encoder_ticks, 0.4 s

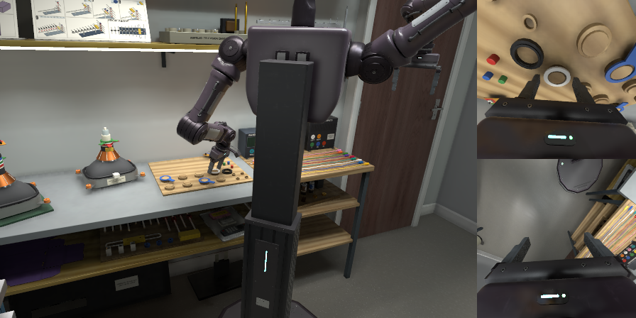R joints 27 134 -5 135 -77 46 139, 286 -362 505, 0 0 -100, 19 98 0, 110. L joints -25 23 8 98 -14 -71 96, 331 430 36, 7 34 -94, -98 19 0, 66. Torso joints 900. Base. Camera -1006 -219 661, 87 34 -36, 38 -93 3
2357,3577,1996,3583,1175,2575,3628,110,1769,2312,2137,3168,1885,1237,3137,66,900,0,0,2048

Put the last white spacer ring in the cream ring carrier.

2356,3577,1996,3583,1175,2575,3628,110,1770,2312,2136,3167,1885,1236,3137,42,900,0,0,2048
